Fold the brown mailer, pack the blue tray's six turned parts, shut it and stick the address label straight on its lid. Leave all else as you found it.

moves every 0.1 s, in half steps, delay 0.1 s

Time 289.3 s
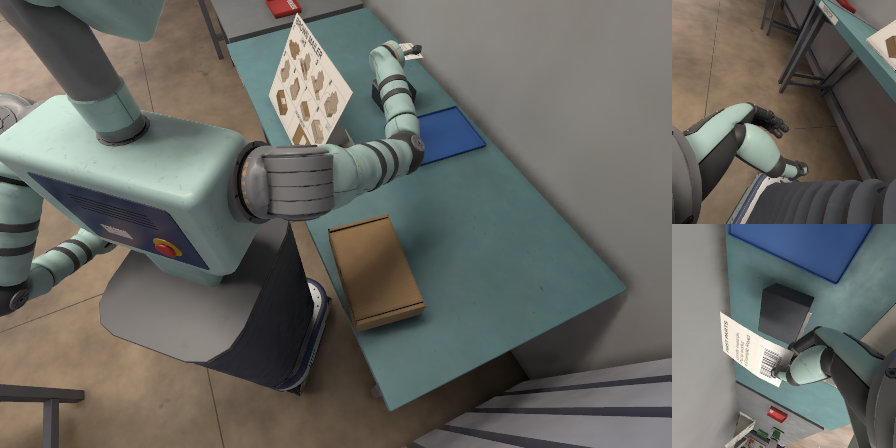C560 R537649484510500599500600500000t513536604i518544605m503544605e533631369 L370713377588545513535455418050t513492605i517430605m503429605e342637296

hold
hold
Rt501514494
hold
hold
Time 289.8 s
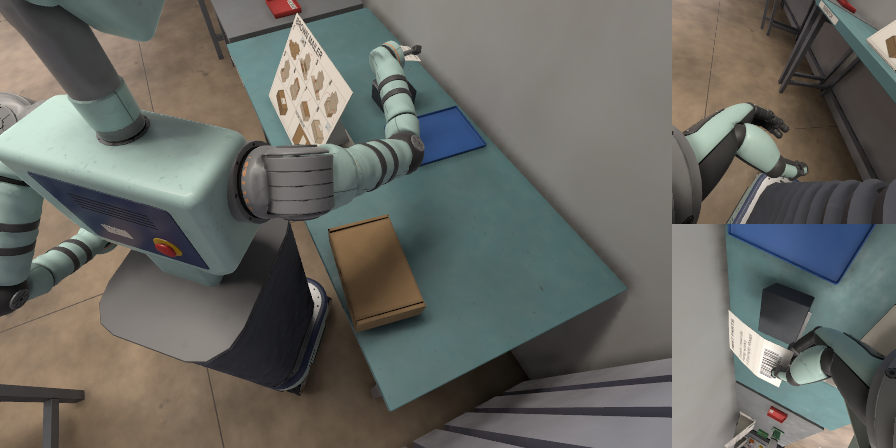C560 R537649484510500599500600500000t513536604i518544605m503544605e533631369 L370713377588545513535455418050t513492605i517430605m503429605e342637296

B499500498
B496499490
B493497479
B489496467
B484495457
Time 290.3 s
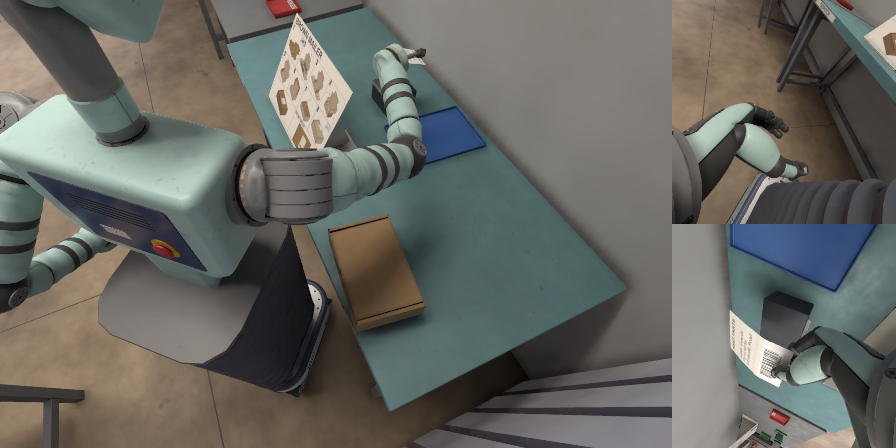C560 R544649477515500599500600500000t513536604i518544605m503544605e535631359 L372713378589545509531455416050t513492605i517430605m503429605e340637298

B481494448
B478493440
B476492433
B474492428
B473492425
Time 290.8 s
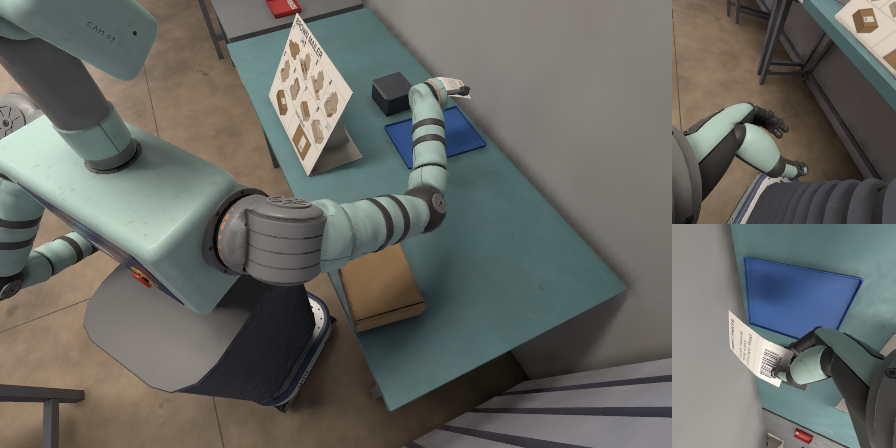C560 R576649428539500592500600500000t513536604i518544605m503544605e538631319 L385713375588545487509455411050t513492605i517430605m503429605e335637306

B472492423
B472491422
B472491424
B473492428
B476493433
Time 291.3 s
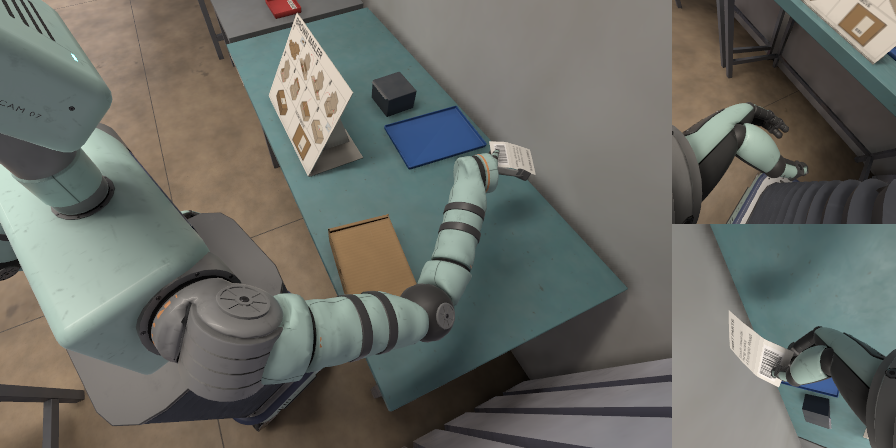C560 R596649370561500579500600500000t513536604i518544605m503544605e529631271 L397713369582545464486455412050t513492605i517430605m503429605e330637317

B478493439
B481494446
B484495456
B488496466
B492497477
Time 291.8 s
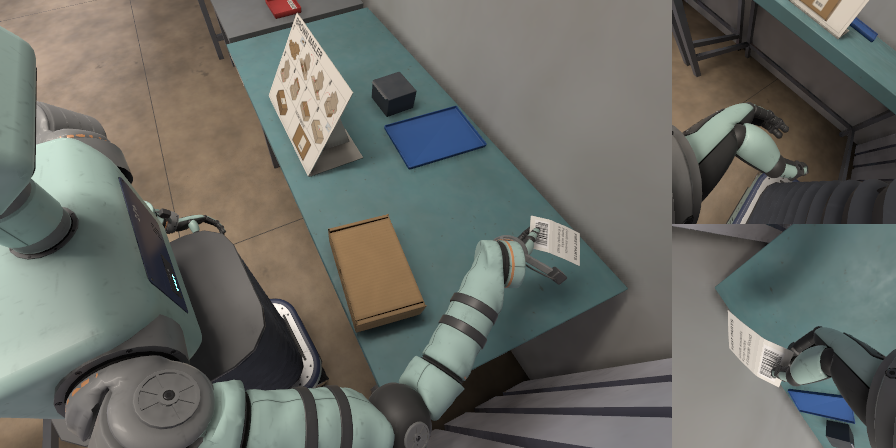C560 R600649323576500565500600500000t513536604i518544605m503544605e516631242 L405713363573545448468455416050t513492605i517430605m503429605e329637325

B496498488
hold
Rt500514494
hold
hold
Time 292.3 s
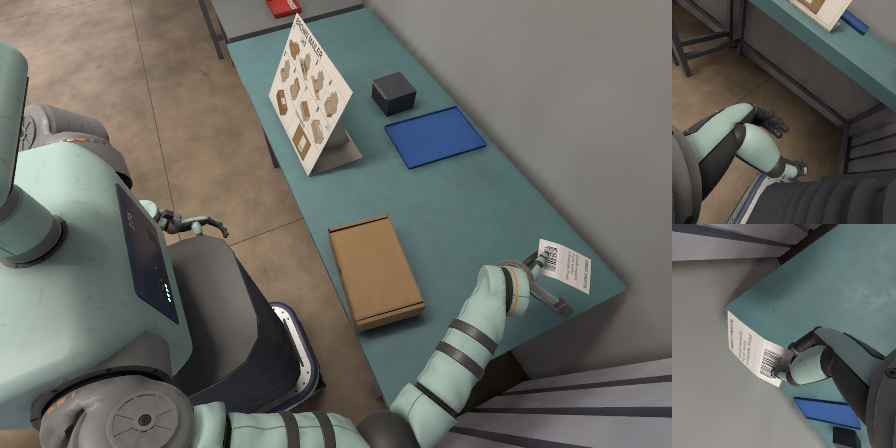C560 R600649316578500562500600500000t513536604i518544605m503544605e514631239 L407713362571545446465455418050t513492605i517430605m503429605e329637325

hold
hold
hold
hold
Re494510509
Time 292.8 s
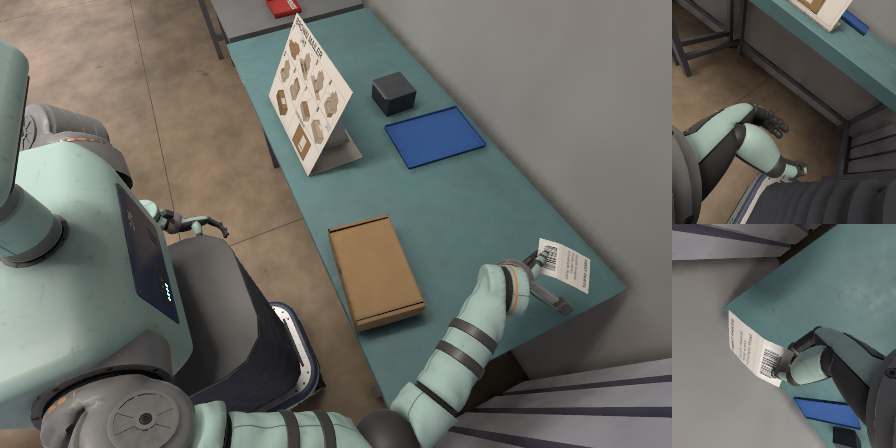C560 R600649316578500562500600500000t513536604i518544605m503544605e514631239 L407713362571545446465455418050t513492605i517430605m503429605e329637325

Re484528519
Re477536530
Re475536535
Re474532539
Re481524531
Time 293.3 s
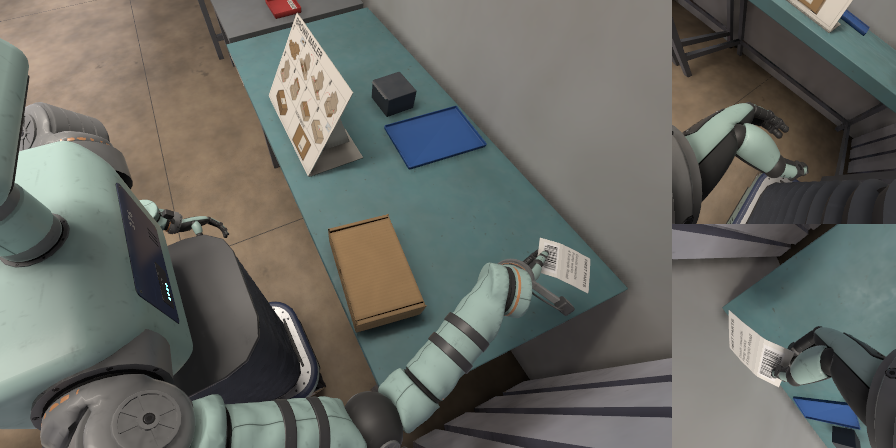C560 R600649316578500563500600500000t513536604i518544605m503544605e509639247 L407713362571545446465455418050t513492605i517430605m503429605e329637325

hold
hold
hold
R475500499501496503500e497506475 L522486500509512495500i500501500m500501500
R449504499500490504500e490516460 L545476501514526491500t500496500i500505500m500505500
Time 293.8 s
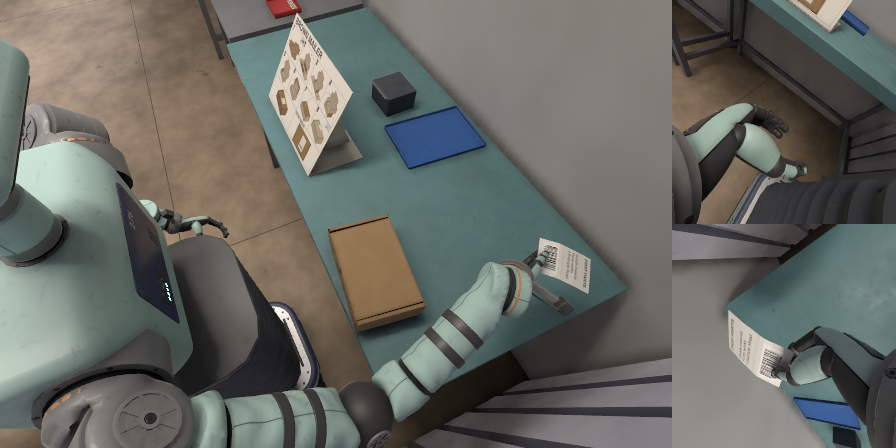C560 R598649316578500563500600500000t513536604i518544605m503544605e507641247 L409712362570545444462458418050t513492605i517430605m503429605e330638326

R441506498500488504500 L551474501517530490500
R442506500500488504500 L551472501520530488500t500496500i500505500m500505500
R442504500500488504500 L551472501520530488500t500496500m500504500
R442506500500486506500 L551472501518530488500i500502500m500501500
R442506500500486506500 L554472500518530488500t500488498i500508499m500504499
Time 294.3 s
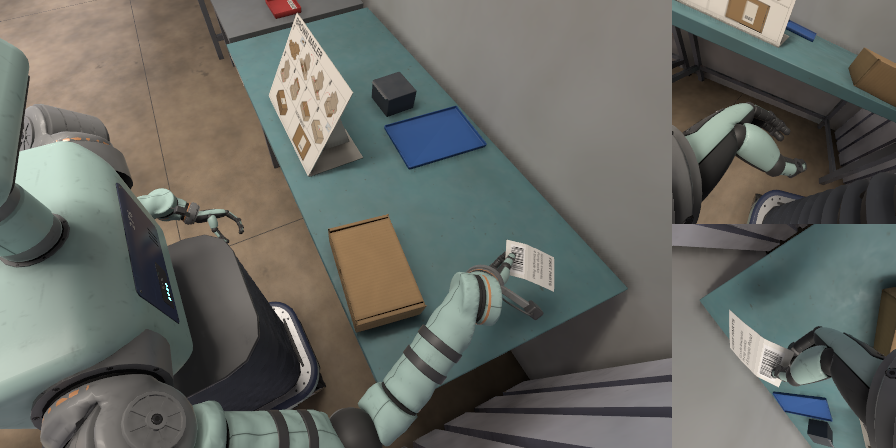C560 R580652317569504572494600500000t513536604i518544605m503544605e502647238 L424705362556550434433479428038t513486605i517436605m503436605e332644336

R442504500500486504500 L554472500518530488500t500499500i500501500m500501500
R442506498500488504500e478520478 L551472501517530490500t499500500
R442506498501488507500e478520480 L551472501517530490500
R442506500501486507500e478514478 L552472499518530488500t500502500
R442506500500486504500e481512477 L552470499520530488500
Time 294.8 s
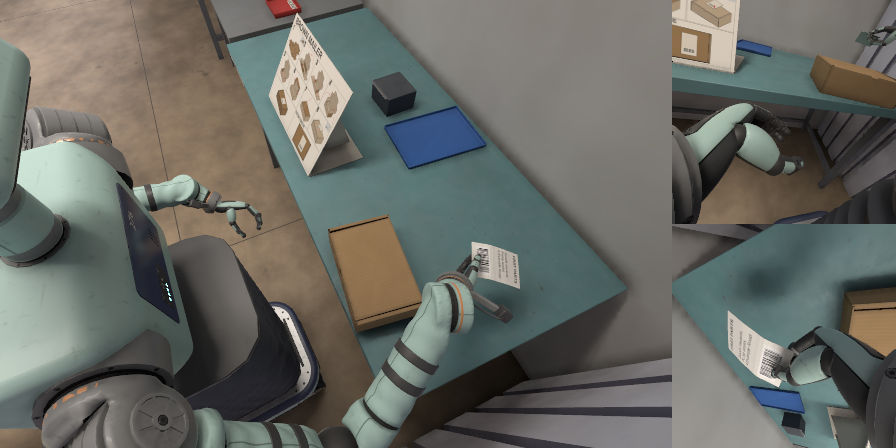C560 R566654317561507579489599499000t513536604i518544605m503544605e496651232 L437699362542556429416496447035t512484605i517437605m503437605e338650350

R442504500500488504500e481512477 L556466499519530490500
R441506498500488506500e480512479 L561462499521530491500
R442506500501486507500 L563456499521528491500
R442506500502486505500 L563454499521528491500e554520558
R442506498500488504500 L564456497523528492500e562520561
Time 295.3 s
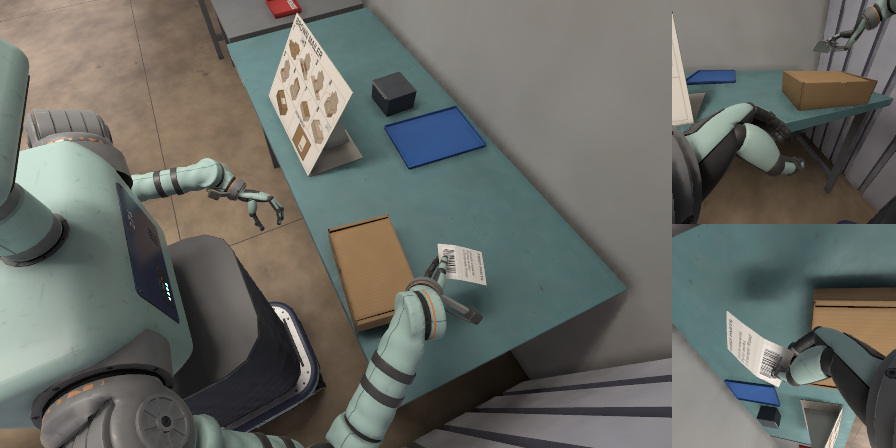C560 R550657317551509585485599498000t513536604i518544605m503544605e491655226 L454690362528567431404512473035t513485604i517437605m503437605e350656366

R442506498500488506500 L565456498523528492500e566514565
R442506498500486506500 L564456497520528493500e574508564
R442504500500486504500 L564454497521530491500e579504562
R442504500500488504500 L564454497523530492500e584500559
R442506500501488507500 L564456497523528492500
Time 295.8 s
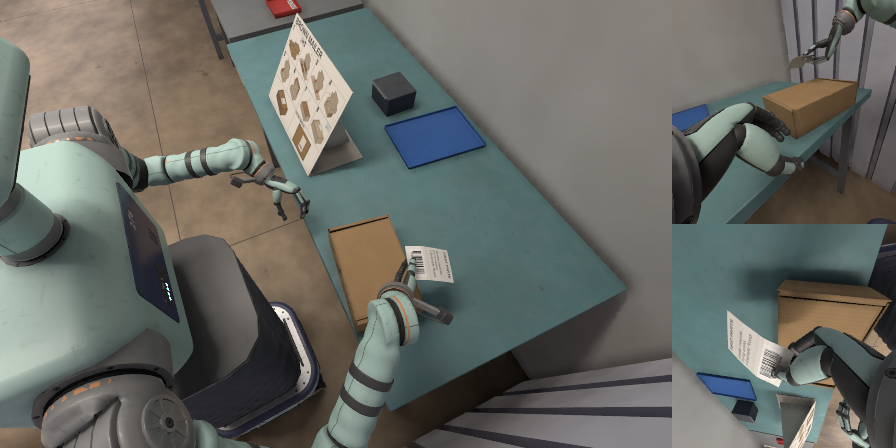C560 R534659318541512590480598496000t513536604i518544605m503544605e486657222 L471679362514579441402521504035t513485604i517437605m503437605e371658384

R442506498501486507500 L564456496521528491500
R444506499500486504500 L562456495520528493500
R442508498500488504500e480508490 L561468494522528494500
R442506498500488504500e478510491 L558480491523528492500
R442506500500488504500e481508493 L556488488521530491500
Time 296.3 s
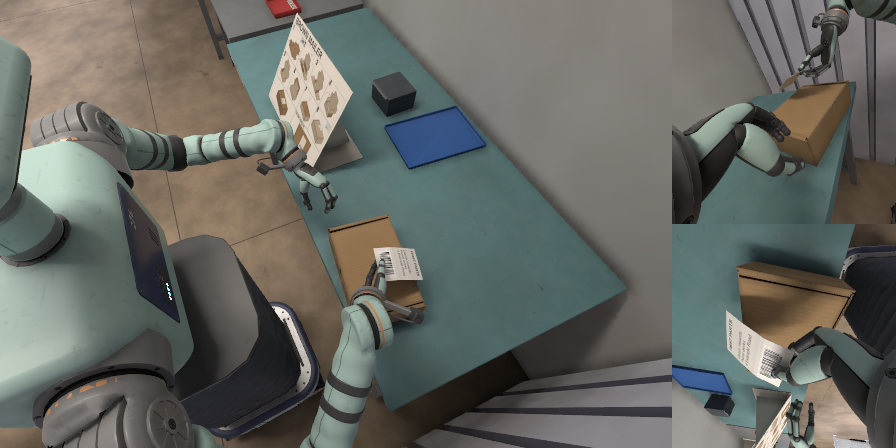C560 R518662318530513594476597494000t513536604i518544605m503544605e480659218 L489670361506589455409523535035t513485604i517437605m503437605e395654395

R446504500500488504500e484504491 L555492486521530491500
R468502500500492504500e491502494 L555492486523528492500
R487500499 L555492487522528494500
L555494487522528494500
L555494487523528492500
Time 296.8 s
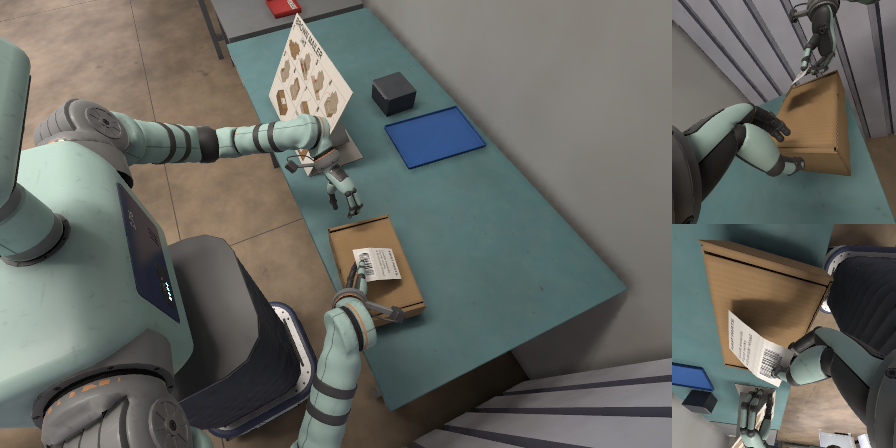C560 R510663318524514596474596493000t513536604i518544605m503544605e478660216 L504670358502596473425519563035t513485604i517437605m503437605e417648396

L555494487523528492500
L553494487523528492500
L553494487523528492500
L555494487523528492500
L555494487523528492500
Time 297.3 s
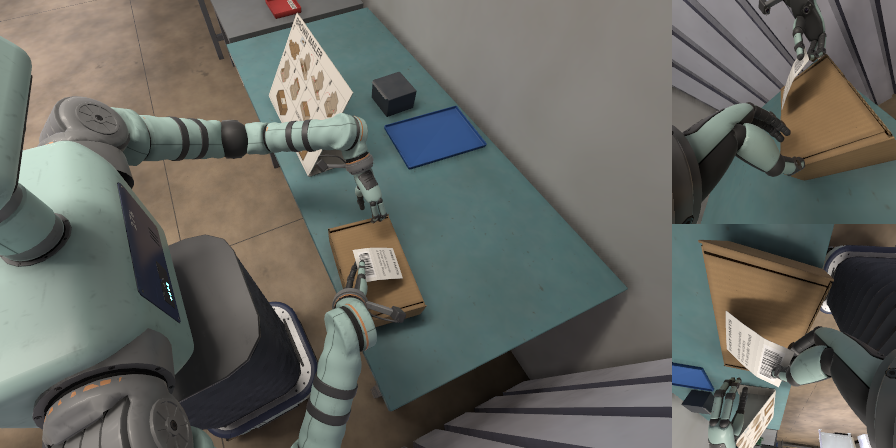C560 R510663318524514596474596493000t513536604i518544605m503544605e478659216 L520669356504600493447508584035t513485604i517437605m503437605e437639391

L550492488520526493500
L527494491513516494500
R498496499
L497496501
hold
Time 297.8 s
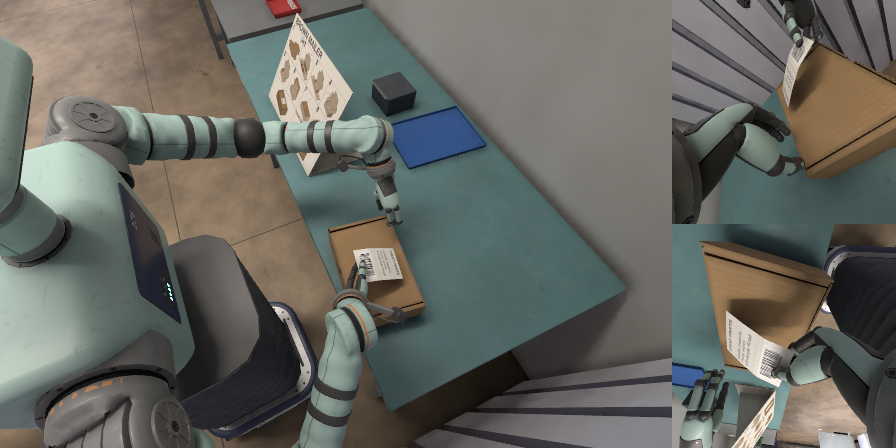C560 R511663318524514596474596493000t513536604i518544605m503544605e478659216 L527669354507600502458501591035t513485604i517437605m503437605e446635387

R499500502498498499500 L499498493
R506516502492498499500 L502500462
R511530504483498500500 L507502429
R507530503487498499500 L510504416
R502524501 L509506413
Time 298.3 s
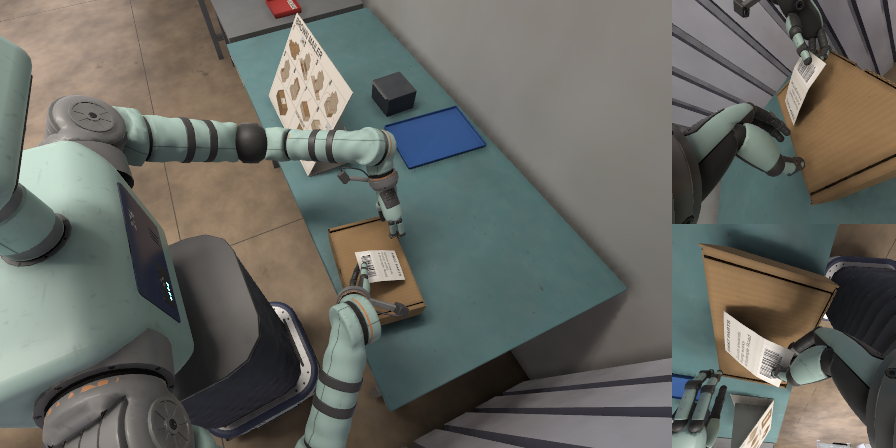C560 R512669319523522595474595484000t513536604i518544605m503544605e481659218 L529670339507600503458501591035t513485604i517437605m503437605e449636381

R498512499498500499500 L507504412e523508449
Ri499489495m501495497 L507504419
L504516446
L500528474
L497528492
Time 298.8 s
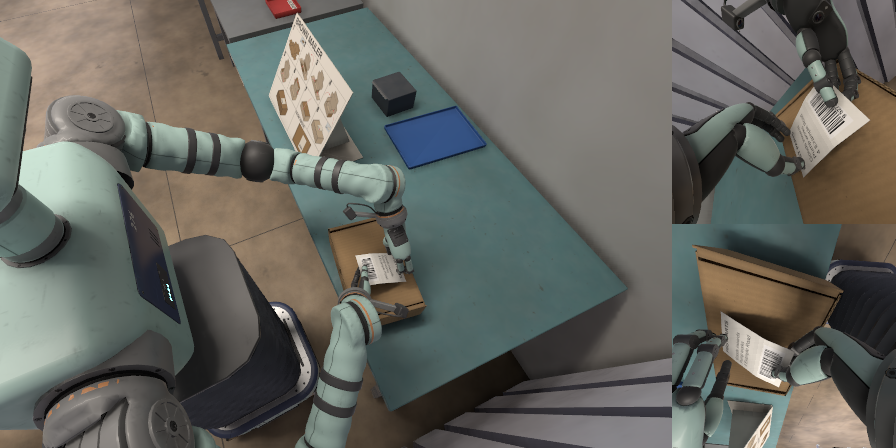C560 R512671318523522595475595484000t513536604i518544605m504544605e480659218 L531675324507600503458500591035t513485604i517437605m503437605e452638370

L498524499
L497518501
R500496500 L497512501
hold
R499496502i499487494m500497499 L497506503i500499500
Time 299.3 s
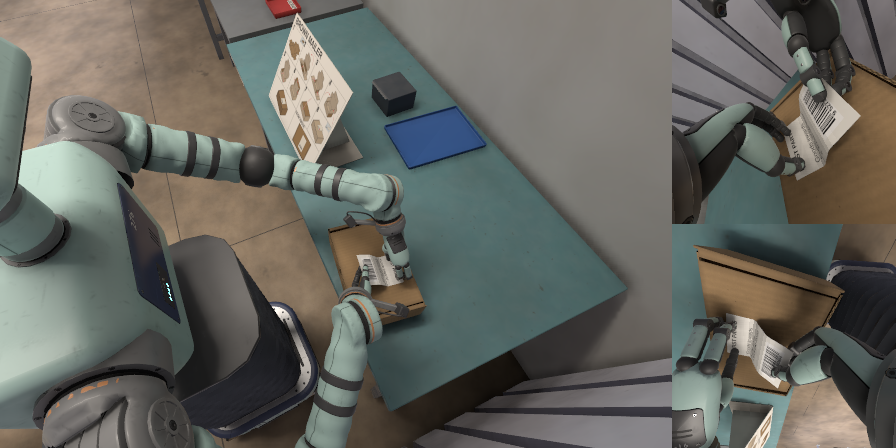C560 R513671319523522595474595484000t514536604i518545605m504543604e481659218 L531679324507600502458501591036t513486604i517437605m503437605e452639369

hold
Lt500499500i501498500
Rt499511496i498491496m500497499
Rt500504499i499497499m500499500 Li501498501
Rt500499500i500501500m500501500
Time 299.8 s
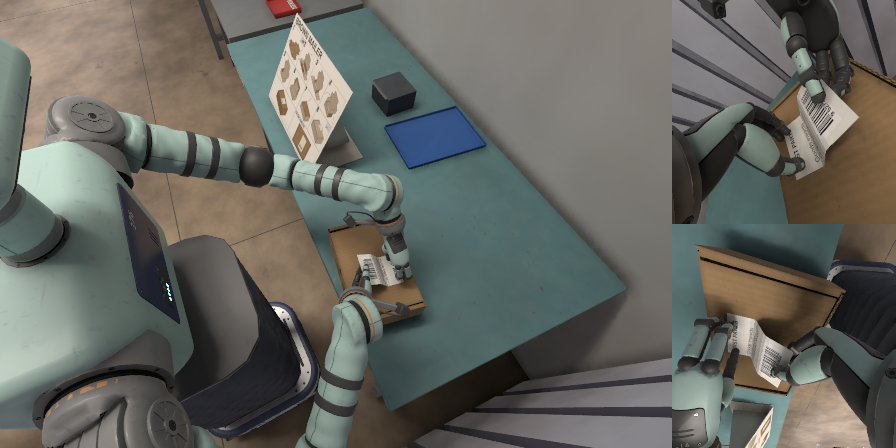C560 R513671319523522595474595484000t514536604i518545605m504543605e481659218 L531679324507600502458501591036t513485604i518437605m503437605e452639369

Rt500499500i501501500m500502500
R497496501t500498500i500502500m500502500
Rt499498500i500503500m500503500e496504505
Rt499493500i500506500m500506500 Lt499499501
Rt499492500i500508500m500507500
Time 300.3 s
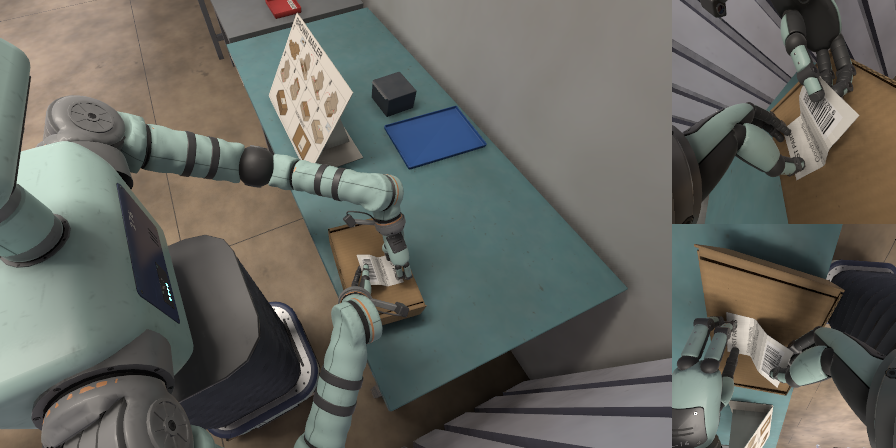C560 R513670319523522595475595484003t514533605i518549605m504547605e480659219 L531679324507600502458501591036t513485604i518437605m503437605e452639369

Ri499508499 L497506501
Li500498500
Ri499504500m499501500 Lt500499500
Ri500499501m499501500
Ri500497501 Lt500499499
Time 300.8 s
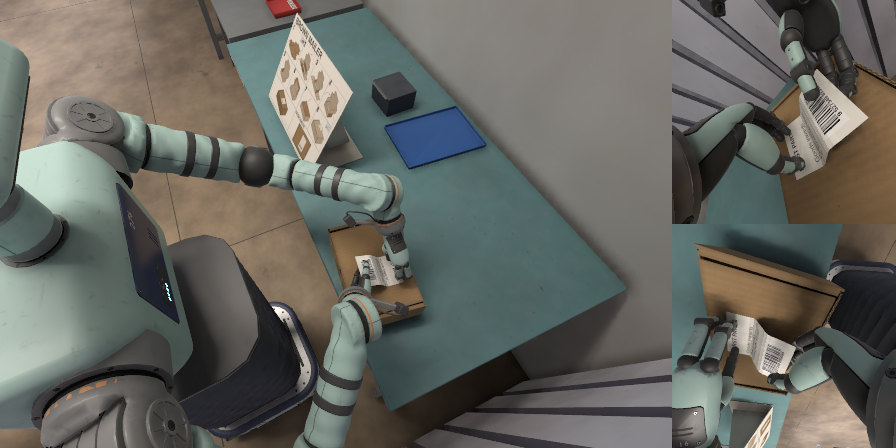C560 R513670319523522595475595484016t513526604i517557605m503553605e480659219 L531679324507600503458500591035t513485605i518436605m503437605e452639369

hold
R500496500 L497504501
hold
Lt500499500
R498496499i500498499
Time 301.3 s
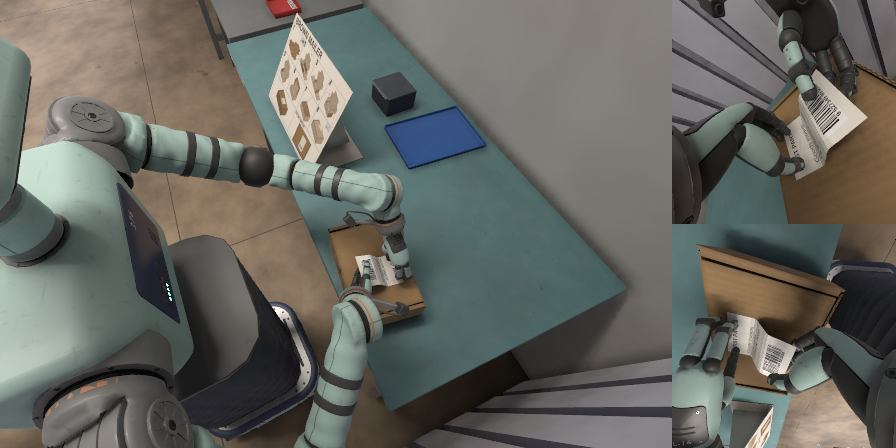C560 R513670319523522595475595484015t513526604i517554606m503553605e480659219 L531679324507600502458501591036t512485604i518436605m503437605e452639369

hold
hold
Ri501499500
Ri501500500
R494498498
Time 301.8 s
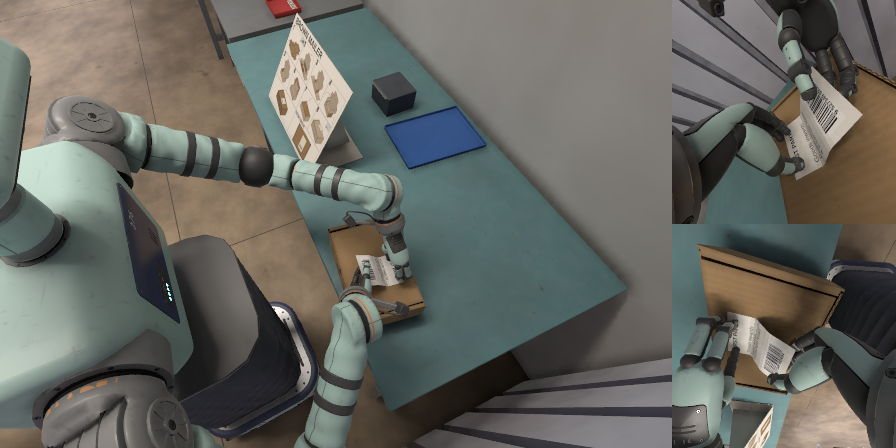C560 R513670319523522595475595484015t513526604i518552605m503554605e480659219 L531679324507600502458501591036t512485604i518436605m503437605e452639369

R483498495
R470496490
R458494485
R447490483e471508482
R434484478i499501500e463508479
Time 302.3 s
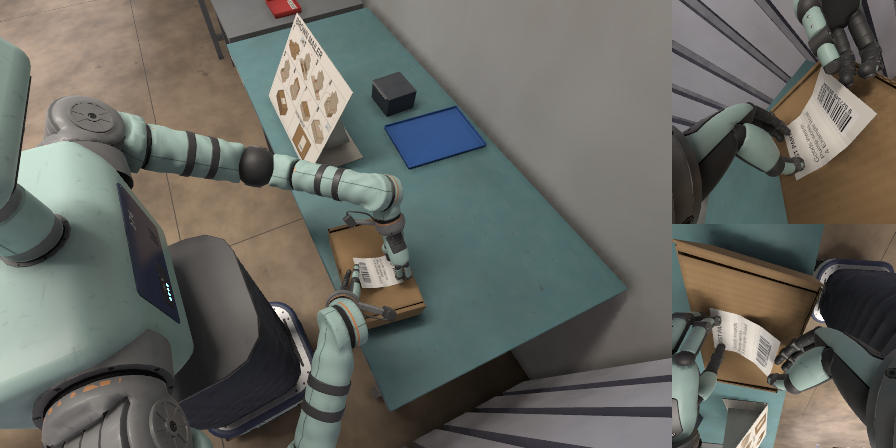C560 R504669316523522595475595484015t513526604i518552605m503554605e475660215 L531679324507600502458501591036t512485604i518437605m503437605e452639369

R435482478e466506478 L493504501
R462488487 L480504496
L464504492
L456504491t502500501e475516524
L454504490e477508530
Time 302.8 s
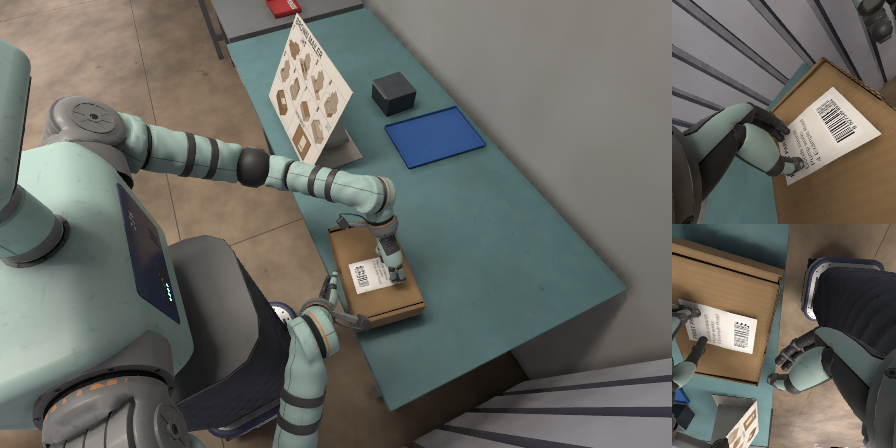C560 R495667313523522595475595484015t513526604i517553605m503554605e471661212 L524679322508600502458501591035t510484604i517435605m503437605e448642372

L452506490t503501501e477512525
L452506490t504502500i501501500
L454506490
L454506490t504502500i501502500
L452506490
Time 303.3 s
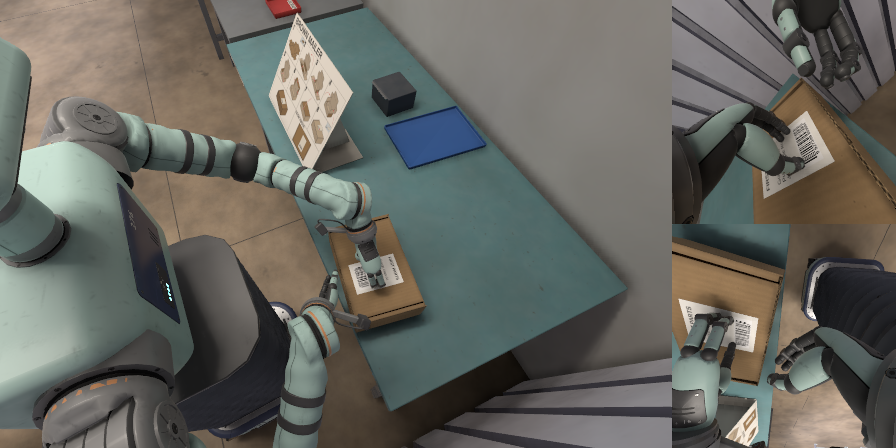C560 R495667313523522595475595484015t513526604i517553605m503554605e471661212 L514679319508600502458501591036t512485604i518435605m503437605e441646378

L458506492
L474506496
Li500501500
L496504500
hold
R498494499t500495500i500504500m500504500 L497496501t503505500i500496500m500496500
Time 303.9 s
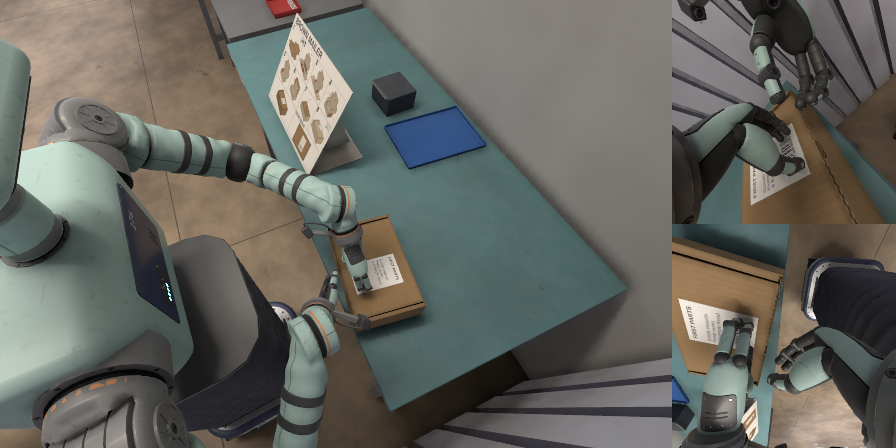C560 R495667313523522595475595484015t513526604i517553605m503554605e471661212 L508679318507600502458501591036t512485605i518437605m503437605e438647379

R497482501t500490500i500510500m500510500 L497472503t503511500i500489500m500490500
R497472501t500488500i500512500m500512500 L493450512t501511500i500489500
R497468501 L480448539t498506500i500493500
R497466501 L469456567i500499500e472484553
R497466501 L465460583t498499500e461484560
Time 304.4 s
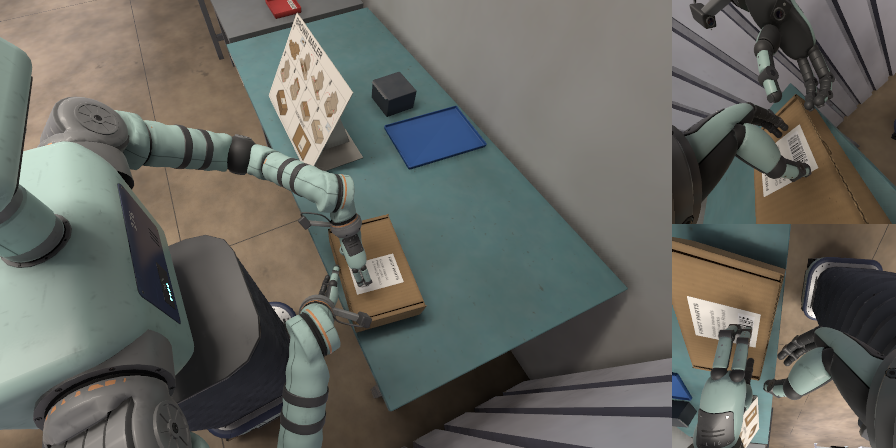C560 R495661313523522595474595484038t513515605i517565605m503565605e476659213 L506670324507600503458501591056t514495605i518426605m503427605e436643388

R497472501 L462462588e456478562
R497484501 L462464588e454474561
L462464588e453472559
L462464588e451470553
R498496499 L467468577e456470545
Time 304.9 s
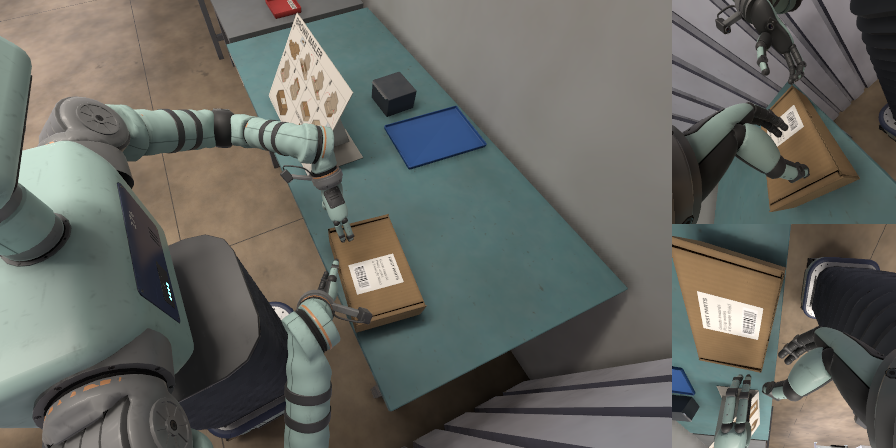C560 R495657313523522595474595484040t513513605i517566605m503566605e479658214 L496661348508600502458501591055t513494605i518427605m503427605e423637404

L481480542e478482523
L493494512
hold
hold
hold
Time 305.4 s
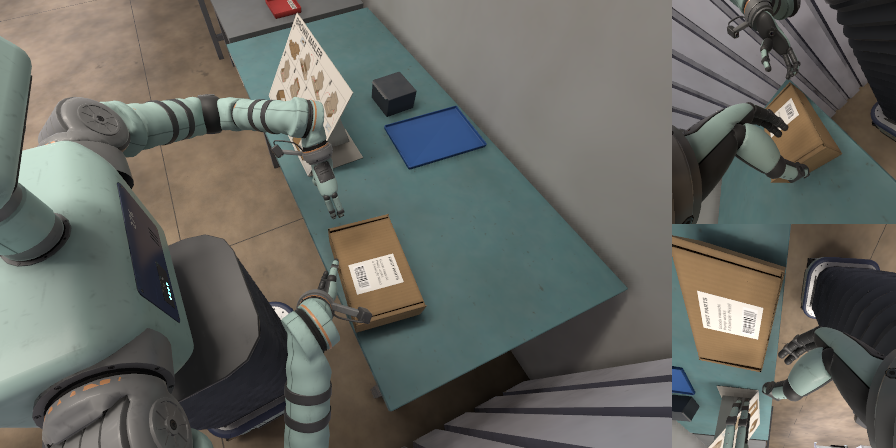C560 R495657313523522595475595484040t513513605i517566605m503566605e479658214 L493658356507600502458501591055t513494605i518427605m503427605e420634407

hold
hold
hold
L498496499
hold
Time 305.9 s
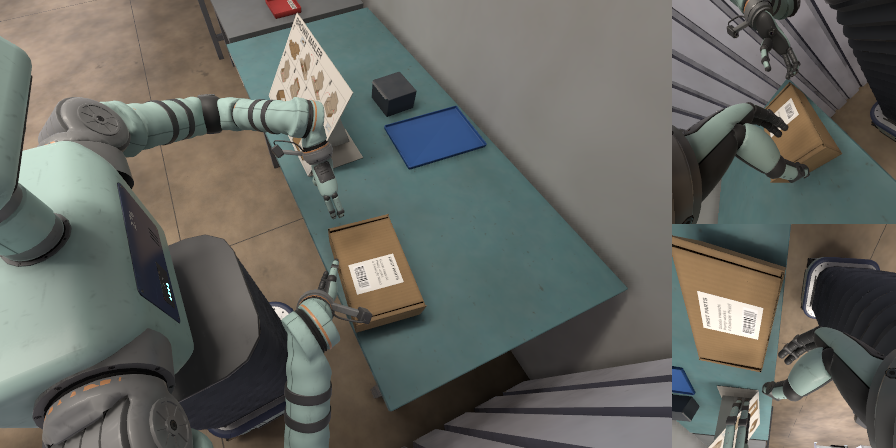C560 R495657313523522595475595484040t513513605i517566605m503566605e479658214 L493658356507600502458501591055t513494605i518427605m503427605e420634407

hold
hold
hold
hold
hold
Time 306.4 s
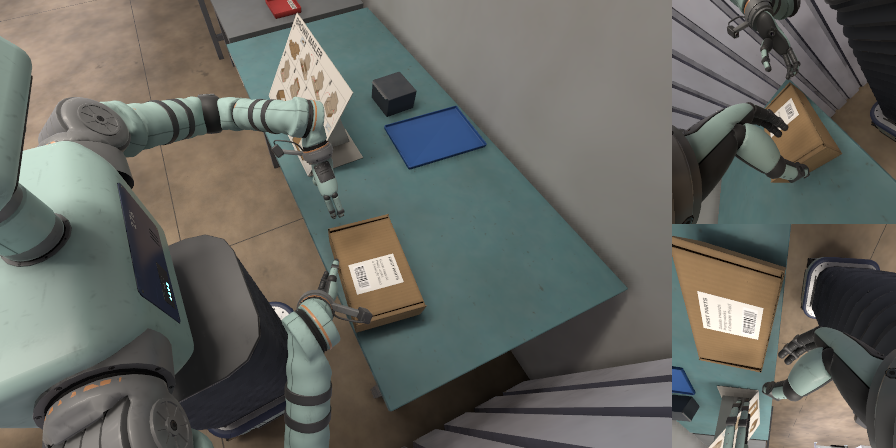C560 R495657313523522595475595484040t513513605i517566605m503566605e479658214 L493658356507600502458501591055t513494605i518427605m503427605e420634407

done
